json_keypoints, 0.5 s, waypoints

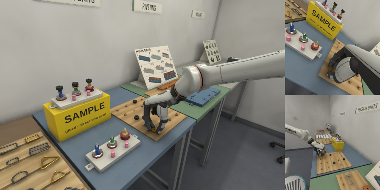R 548 -177 22, 0 0 -100, 96 -29 0, 18, tips 21 43 177, 34 82 178, 9 83 178, -14 57 94, -30 55 85. Camera 369 363 441, 37 -83 -42, -90 -43 5
{"arm": {"points": [548.4, -177.6, 142.5, 530.2, -171.7, 22.5, 566.4, -182.8, 22.5], "thumb": [21.3, 43.2, 177.2], "index": [33.8, 81.8, 178.4], "middle": [9.2, 82.9, 178.4], "ring": [-14.1, 57.1, 93.7], "little": [-30.4, 55.1, 84.7]}}

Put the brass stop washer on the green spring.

{"arm": {"points": [548.9, -177.5, 153.4, 538.3, -174.0, 33.4, 559.3, -180.4, 33.4], "thumb": [21.3, 49.2, 175.2], "index": [33.0, 79.2, 177.0], "middle": [9.2, 80.4, 177.4], "ring": [-13.9, 57.9, 85.8], "little": [-29.8, 56.4, 77.8]}}
